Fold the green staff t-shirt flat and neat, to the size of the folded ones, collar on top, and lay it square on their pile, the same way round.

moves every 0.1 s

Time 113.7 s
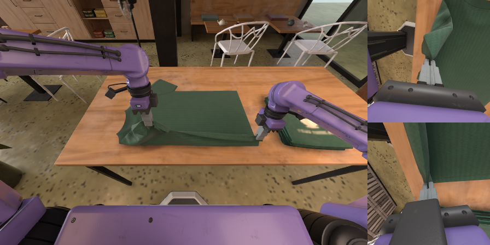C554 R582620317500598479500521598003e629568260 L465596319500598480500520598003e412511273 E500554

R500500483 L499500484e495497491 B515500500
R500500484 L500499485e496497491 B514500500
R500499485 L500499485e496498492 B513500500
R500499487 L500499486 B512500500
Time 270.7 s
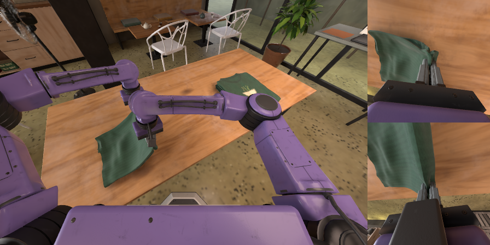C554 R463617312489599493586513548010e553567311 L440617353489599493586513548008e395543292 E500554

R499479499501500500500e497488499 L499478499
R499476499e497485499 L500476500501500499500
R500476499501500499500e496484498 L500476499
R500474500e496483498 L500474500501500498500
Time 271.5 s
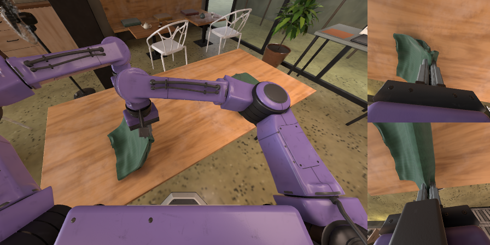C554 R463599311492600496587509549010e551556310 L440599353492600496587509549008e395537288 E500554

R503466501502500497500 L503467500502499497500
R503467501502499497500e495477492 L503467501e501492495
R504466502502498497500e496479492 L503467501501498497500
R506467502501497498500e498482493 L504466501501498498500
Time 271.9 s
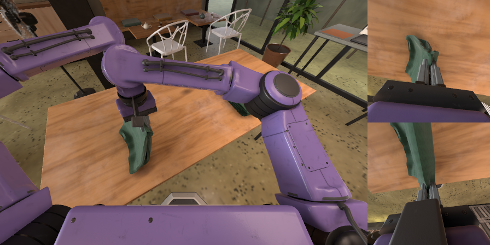C554 R464588312496600498587505550010e549547307 L441588353496600498587505550008e395534286 E500554

R508466503501497498500e500479492 L504467501501497498500
R510468504501496498500e501480492 L505467501501496498500
R512471504502496497500e503482492 L506471501501496498500
R514476505502495497500 L506475501502495498500
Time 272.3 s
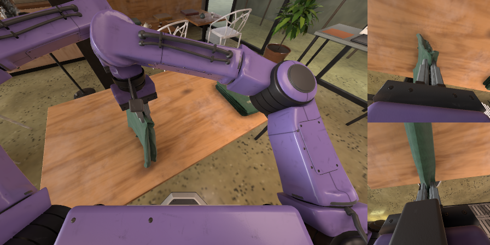C554 R467576313498600499585502553010e549540304 L442576354498600499585502553008e397530284 E500554

R516481507502492497500 L507482500502492498500
R520485509502488497500 L508486499503488497500
R525489510502485497500 L510489497502485497500
R529491512503484497500e521502503 L511490496503484497500
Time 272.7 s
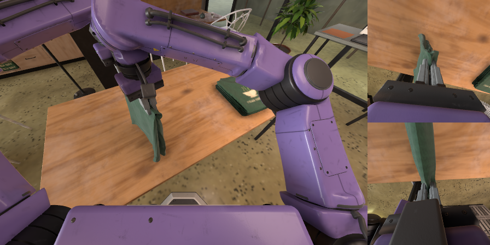C554 R474570316501600502578498563010e553537303 L445570353502600502577498563008e399527283 E500554

R533492513502484497500e524503503 L512492495502484498500
R534493514502484497500e525505503 L513493494503484497500
R535495515502484497500e526506502 L514495493502484497500
R534497515503484497500 L514496492502484497500
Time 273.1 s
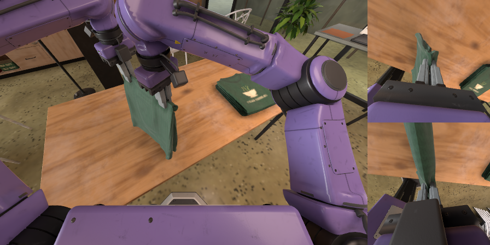C554 R485568321504600505564494577010e562539304 L450568351504600505564493577008e399524280 E500554

R532498514503484497500 L515498493502484498500
R530498514503484498500e526502498 L515499493503484499500
R529499513503484498500e526501497 L516499493503483499500
R528499514503484499500e526501496 L516499492503484499500
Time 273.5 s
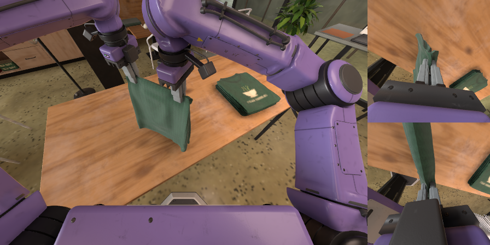C554 R496567326505599510548489587010e571541304 L455568349504599509548490587008e401521278 E500554

R527500513503484499500e524505497 L517499491503484499500
R526500513503484499500e523505496 L518500491503485499500
R525500513503485498500e522505496 L518500491503485499500
R524499512503486499500e520506496 L518500492503486499500
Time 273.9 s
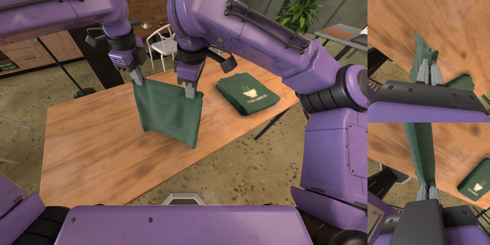C554 R505567331503599514531486594010e580542303 L461568346503599514531486594008e404517275 E500554

R523499512503487499500 L517499491503487499500
R522499511502488499500 L517499491503488499500
R521500511502488498500e517505495 L517499491502489499500
R519500510502489499500 L517500492502489499500
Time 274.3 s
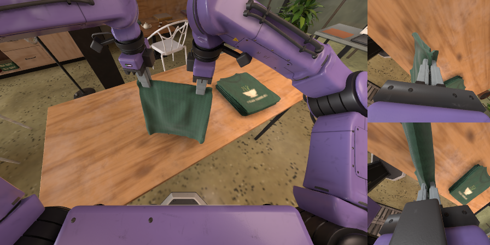C554 R513567335502599517517483597010e586545302 L467567343502598518516482597008e407514273 E500554

R518500509503489499500 L515500492502490499500
R517500508502490499500 L514500492502490499500
R516500508502491499500 L513499493502491499500
R514500507501492499500 L512500494501492499500
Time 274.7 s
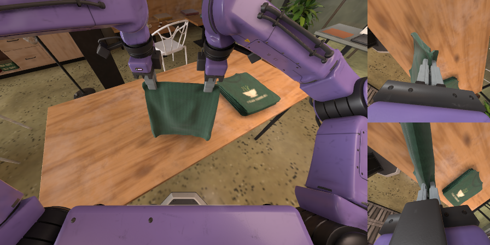C554 R519567338501598520505480598010e591548301 L472567340501598520504480598008e411511271 E500554

R509499505 L508500496
hold
L500499499500499500500
hold
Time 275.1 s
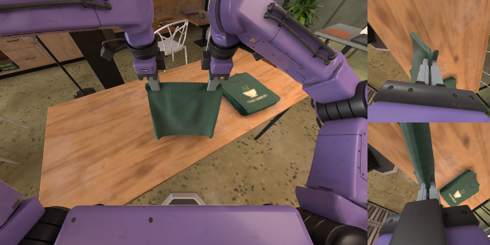C554 R522567339500598520501480598010e592549300 L474567339500598521500479598008e413510271 E500554

R499500499501499500500
hold
L501500500
hold
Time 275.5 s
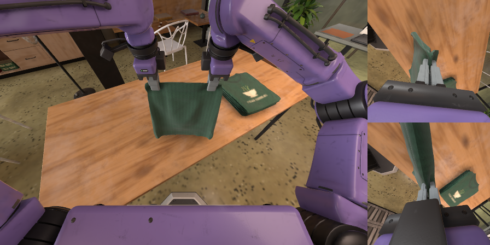C554 R522567339500598521500479598010e592549300 L474567339500598521500479598008e413510271 E500554

hold
hold
hold
hold
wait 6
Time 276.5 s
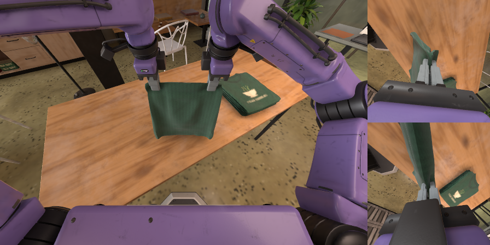C554 R522567339500598521500479598010e593549300 L474567339500598521500479598008e413510271 E500554

R500497500e501494499 L500497500e498498501
R500491500e501488499 L500491500e498492501
R500481500e500479499 L500482500e498483501
R500473499e500474499 L500473499e500476499
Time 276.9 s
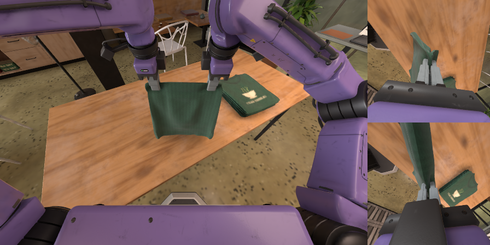C554 R522567339500598521500479598010e593550300 L474567340500598521500479598008e413511271 E500554

R500467499e499469499 L500467499e501473498
R500470499e499471499 L500470499e501473498
R500472500e499473500 L500472500e500474499
R500475500e500475500 L499475500e500474500
